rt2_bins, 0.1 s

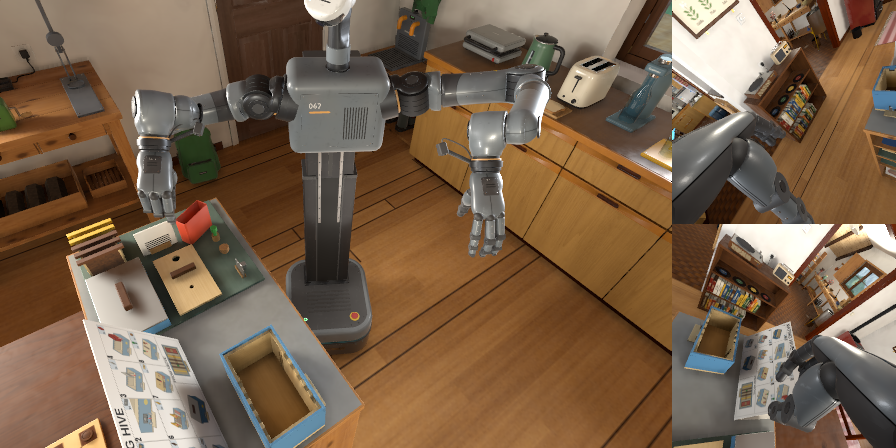R 465 -412 451, 3 -8 -100, 100 2 3, 15, tips 17 25 123, 25 68 125, 6 44 75, -13 40 67. L 557 252 443, 0 0 -100, -100 0 0, 96, tips 17 13 122, 29 -106 123, 6 -107 125, -18 -107 121. Base. Camera 1123 -123 1088, -68 9 -73, 9 99 3

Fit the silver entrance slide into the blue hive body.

0 138 131 112 123 125 130 216 128 128 128 128 128 128 128 128 128 128 128 128 128 128 128 128 128 128 0 128 128 128 128 128 128 128 128 128 128 128 128 128 128 128
